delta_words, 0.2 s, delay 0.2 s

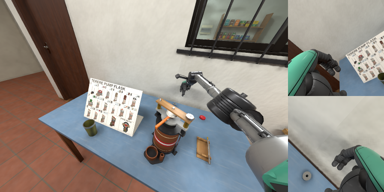R 338 415 678, -1 100 0, 20 1 98, 48, tips 15 15 124, 24 78 126, 6 78 125, -10 40 66, -22 39 59. L -471 18 140, 10 94 34, -27 35 -90, 40, tips 15 -19 124, 24 -74 126, 6 -74 125, -10 -41 66, -21 -39 60. Base. Head -19 27. Camera 569, 2 56 83, 100 -4 0

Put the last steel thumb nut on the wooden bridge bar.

R right 0 close 1t500500500r500500499l500500500 L left 1 down 1t500500500i500500500m500500500r500500500l500500500 B500498505
